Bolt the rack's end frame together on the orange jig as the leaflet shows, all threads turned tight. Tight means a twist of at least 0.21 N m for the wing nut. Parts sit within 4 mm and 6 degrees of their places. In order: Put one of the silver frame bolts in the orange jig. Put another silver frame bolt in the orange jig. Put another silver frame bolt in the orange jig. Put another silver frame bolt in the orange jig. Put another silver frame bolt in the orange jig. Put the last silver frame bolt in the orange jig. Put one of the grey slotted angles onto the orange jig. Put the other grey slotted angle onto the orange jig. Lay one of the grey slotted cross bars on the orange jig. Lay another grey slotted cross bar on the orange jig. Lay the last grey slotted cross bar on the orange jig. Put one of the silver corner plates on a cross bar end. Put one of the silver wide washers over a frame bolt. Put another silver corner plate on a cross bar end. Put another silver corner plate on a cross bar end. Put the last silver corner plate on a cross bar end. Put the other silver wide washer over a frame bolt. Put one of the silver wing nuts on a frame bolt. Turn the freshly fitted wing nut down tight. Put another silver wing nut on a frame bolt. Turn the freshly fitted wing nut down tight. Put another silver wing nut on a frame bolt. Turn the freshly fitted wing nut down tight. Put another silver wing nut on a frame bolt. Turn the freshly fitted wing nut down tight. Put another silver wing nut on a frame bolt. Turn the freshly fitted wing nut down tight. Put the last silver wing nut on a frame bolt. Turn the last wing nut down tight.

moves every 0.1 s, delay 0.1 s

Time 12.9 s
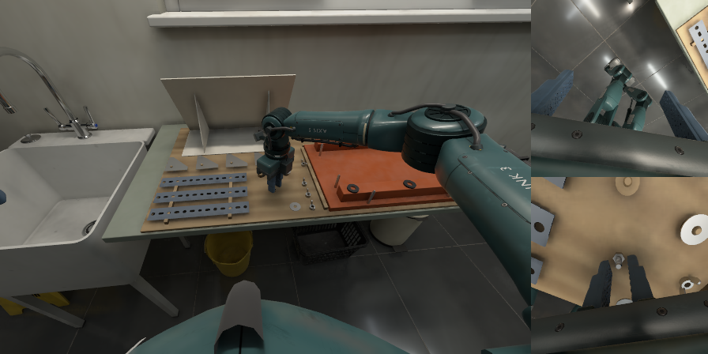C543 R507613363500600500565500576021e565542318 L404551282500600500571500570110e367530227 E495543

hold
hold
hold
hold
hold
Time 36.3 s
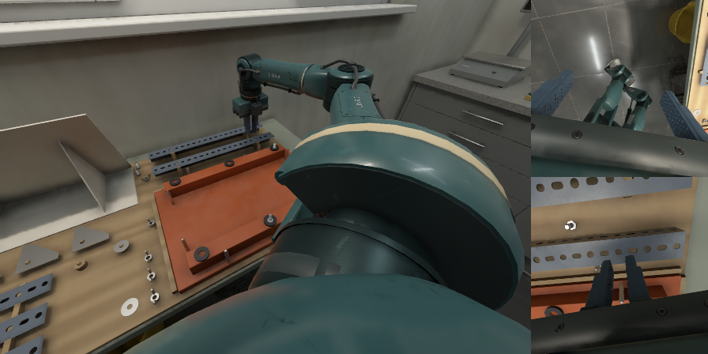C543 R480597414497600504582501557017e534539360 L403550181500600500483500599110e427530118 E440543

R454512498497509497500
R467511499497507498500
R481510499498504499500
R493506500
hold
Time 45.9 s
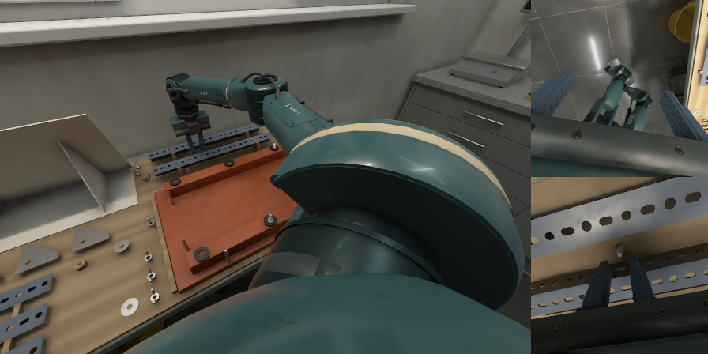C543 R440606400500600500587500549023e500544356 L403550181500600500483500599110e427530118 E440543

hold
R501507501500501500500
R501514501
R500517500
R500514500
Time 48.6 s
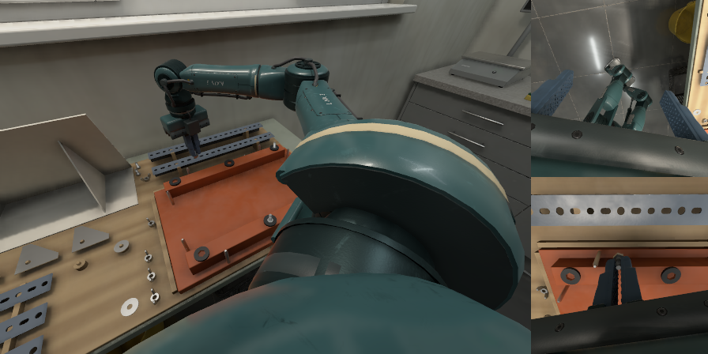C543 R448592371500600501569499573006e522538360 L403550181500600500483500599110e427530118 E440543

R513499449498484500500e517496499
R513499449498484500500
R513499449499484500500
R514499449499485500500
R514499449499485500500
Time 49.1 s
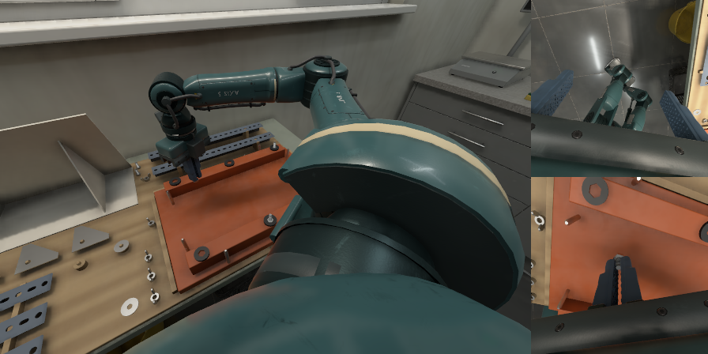C543 R456591343499600500544500590006e529537360 L403550181500600500483500599110e427530118 E440543

R513499449499484499500
R513500449499484499500
R513499449499485500500
R513499449499485500500
R513501452499485500500
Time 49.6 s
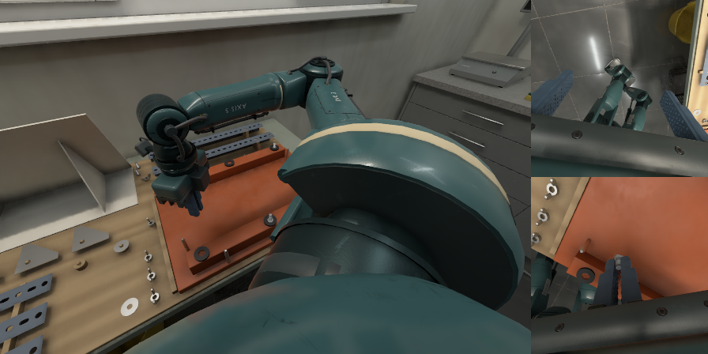C543 R464591316500600500516500599006e524537360 L403550181500600500483500599110e427530118 E440543

R512504457499487500500e477497499
R508507471499491500500
R504508485500495500500
R502506494
R500502498
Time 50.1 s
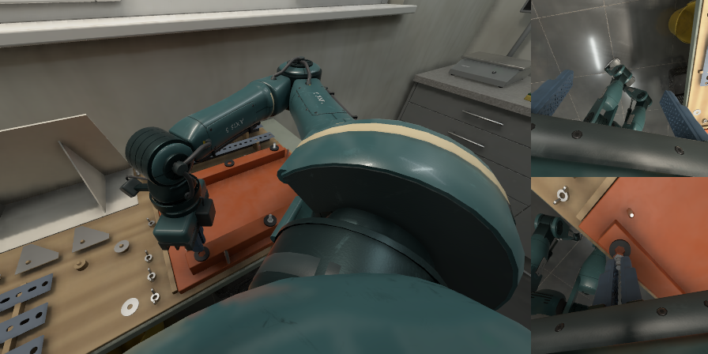C543 R468594302500600500501500600006e515538360 L403550181500600500483500599110e427530118 E440543

hold
hold
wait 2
R500504501
R501509502
R501511502
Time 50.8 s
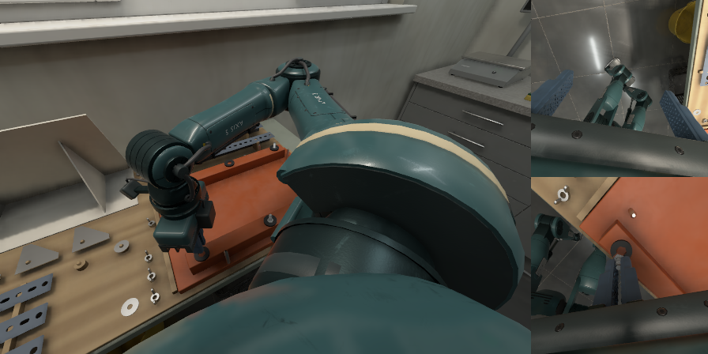C543 R468595302500600500502500600006e516539360 L403550181500600501483500599110e427530118 E440543

R500511502
R500509501
R500506500
R500504500
R500503500
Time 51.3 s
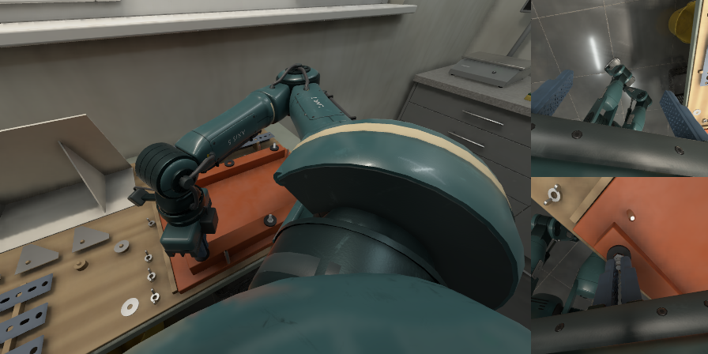C543 R468600303500600500502500600006e516541360 L403550181500600501483500599110e427530118 E440543

hold
hold
R500501500499500500514
hold
hold
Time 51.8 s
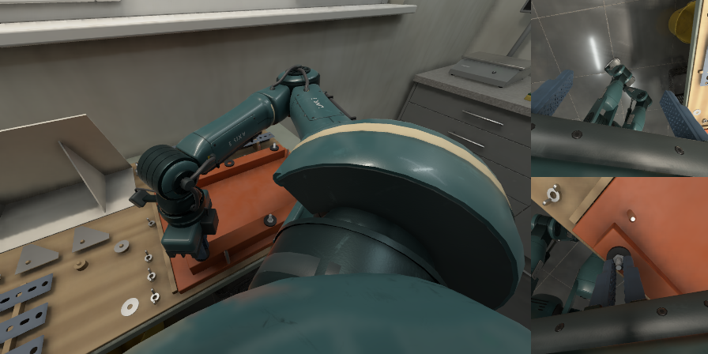C543 R468601303500600500501500600020e516541360 L403550181500600500483500599110e427530118 E440543

hold
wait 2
R500495500
R500488500
R500479500
R500473500
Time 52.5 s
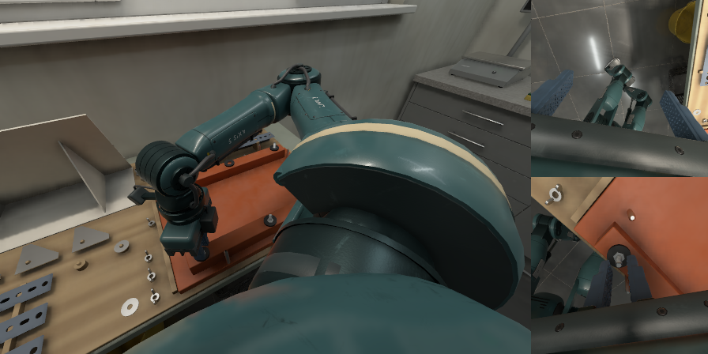C543 R468597303500600500502500600020e517539360 L403550181500600500483500599110e427530118 E440543

R500477500
R500485500
R500493501
hold
R500500500
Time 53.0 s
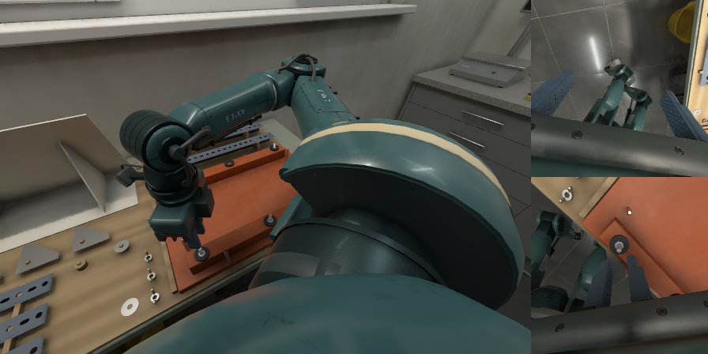C543 R468588303500600500502500600020e517536360 L403550181500600500483500599110e427530118 E440543

hold
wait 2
B503502500
B511509500
B521517499
B530524499
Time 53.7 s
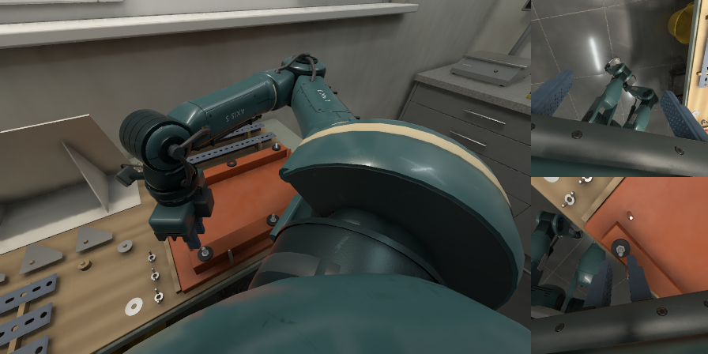C543 R468588303499600499501501600020e516536360 L403550181500600500483500599110e426530118 E440543

B536527499
B536528499
B532525498
B524519499
B514511500
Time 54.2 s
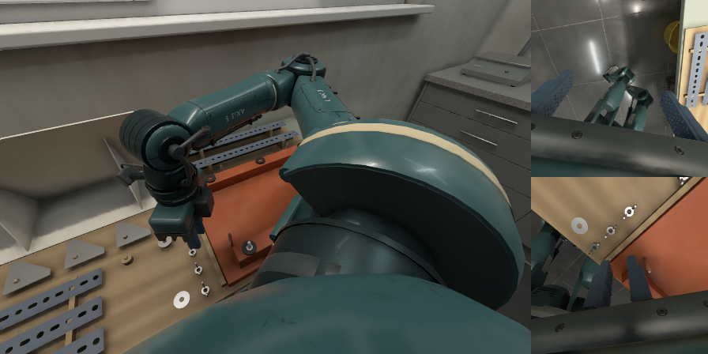C543 R468588303500600500502500600020e518536360 L403551181500600501483499599110e428530118 E440543

hold
hold
hold
hold
hold
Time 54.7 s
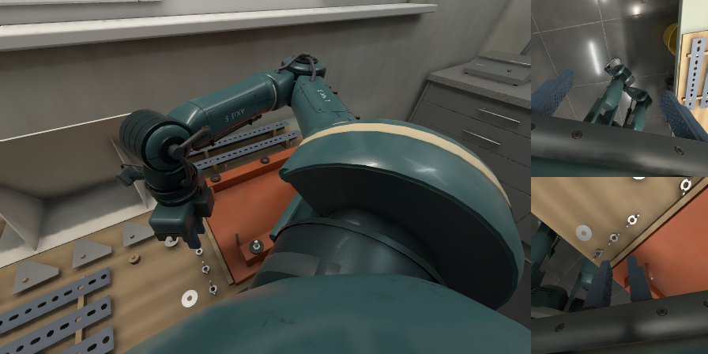C543 R468588303500600499501501600020e517536360 L403550181500600500483500599110e427530118 E440543

hold
hold
R498501507500500501503
R496502517500500502500
R494504531500499504500
R491506542501499506500
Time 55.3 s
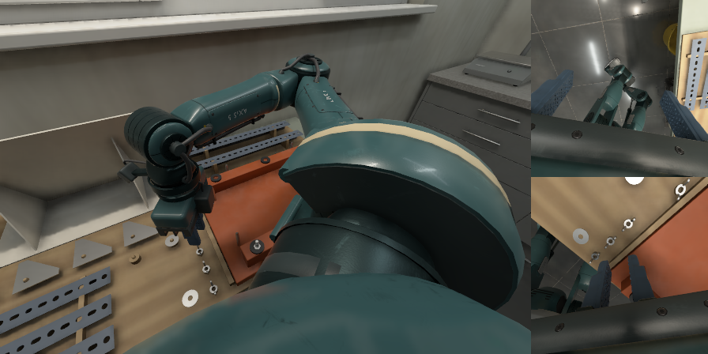C543 R467589308497600499501501600023e524537360 L403550181500600501483499599110e427530118 E440543

R489507549501499507500
R489507552500498507500
R489506553500498507500
R488506553501499508500
R488507553501499508500
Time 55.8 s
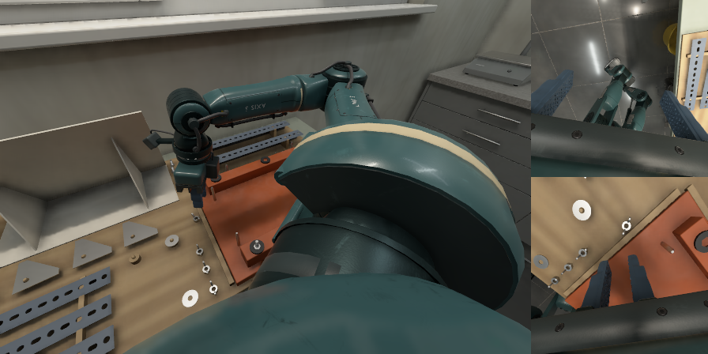C543 R460592336485599499498501600023e541540358 L403550181500600501483499599110e427530118 E440543

R489507553501499507500
R489506553501499507500
R488506552500498508500
R487506552500498508500
R485507551501499508500
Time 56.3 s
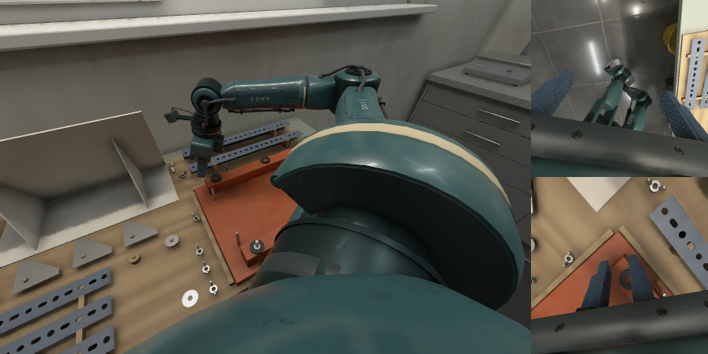C543 R454596365471596498496501600023e543541358 L403550181500600501483499599110e427530118 E440543

R478508547500499508500e482500505
R470508541500498509500
R458507527500498510500
R450509510500498509500
R448509497500499508500
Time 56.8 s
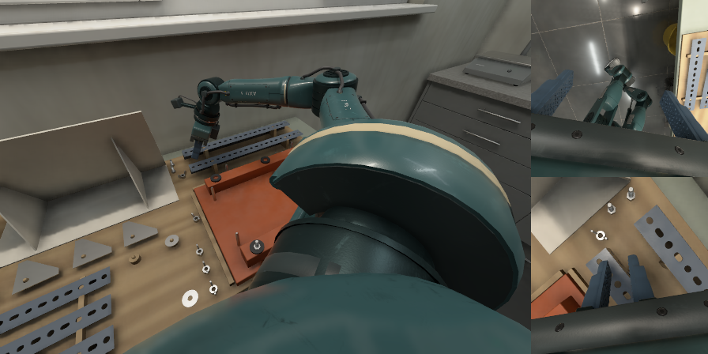C543 R437600386456590496493501600023e528544360 L403550181500600500483500599110e427530118 E440543

R452510490500499507500
R466511490500499505500
R481511493
R492506497500500501500
hold
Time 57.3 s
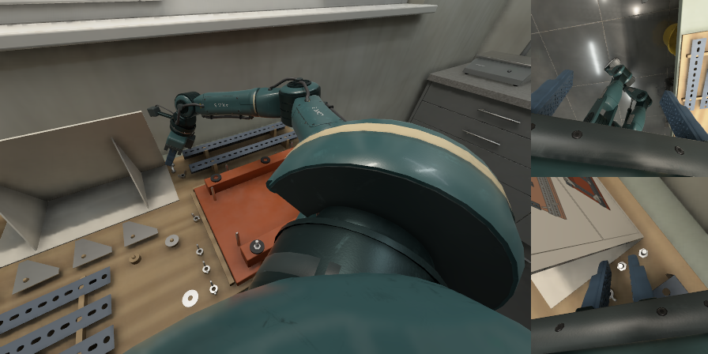C543 R419605382448585495491500600023e517548359 L403550181500600500483500599110e427530118 E440543

hold
hold
R501507500
R501514500
R500516500
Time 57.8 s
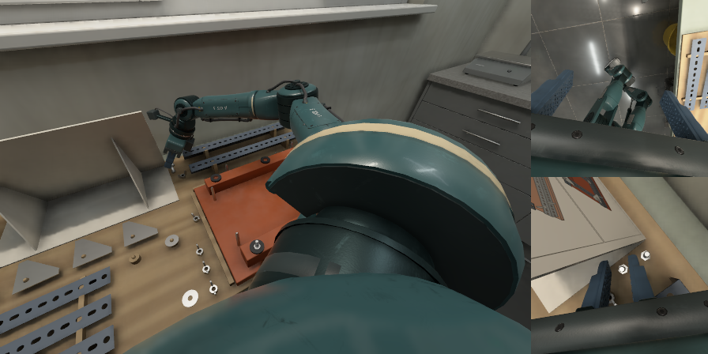C543 R419608383448585495491500600023e517549359 L403550181500600500483500599110e427530118 E440543

R500514500
R500508499
R500502500
hold
R500500500500500500477
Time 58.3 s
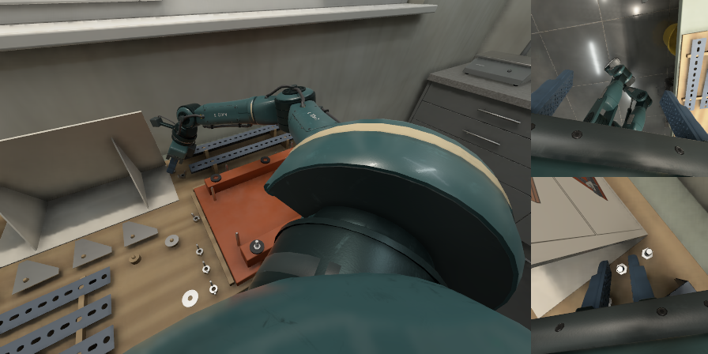C543 R419612383448585495491500600023e516550359 L403550181500600500483500599110e427530118 E440543

hold
hold
hold
hold
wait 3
R500494500
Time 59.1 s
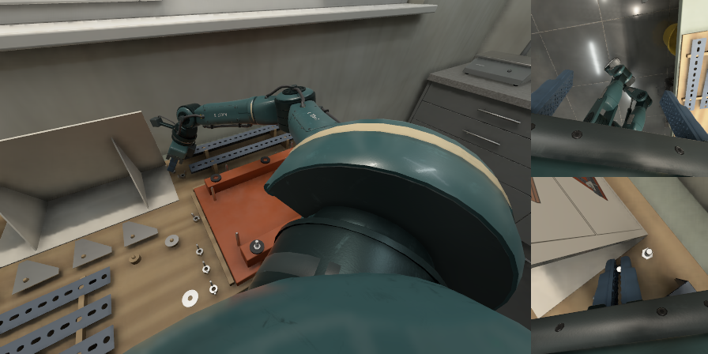C543 R419612383448585495491500600006e516550359 L403550181500600500483500599110e427530118 E440543

R501486500
R508474500500502500500
R517466499500505500500
R531470499500508500500
R542480498500511500500
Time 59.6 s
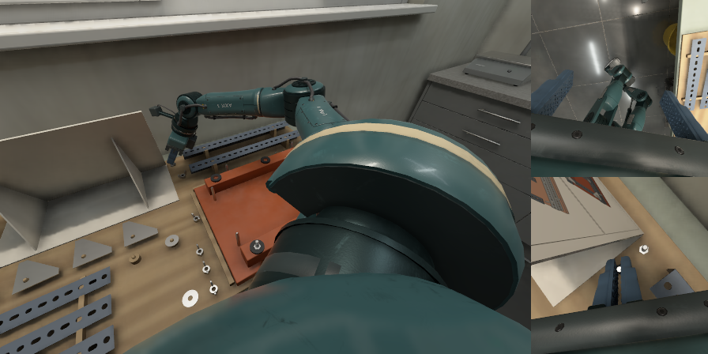C543 R424600382448585499496500600006e527545360 L403550181500600500483500599110e427530118 E440543

R548489498499513500500
R550493498499513500500
R550494498500513500500
R550494498500514500500
R551495498500514500500
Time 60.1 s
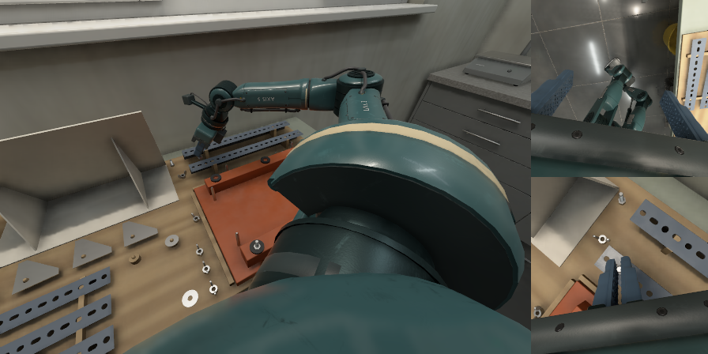C543 R451595381448585512521500598006e554540354 L403550181500600500483500599110e427530118 E440543

R551495498500513499500
R551495498499513499500e541494475
R551494498499513500500e540497472
R550494497500514500500e538496468
R550495497500514500500e535496466
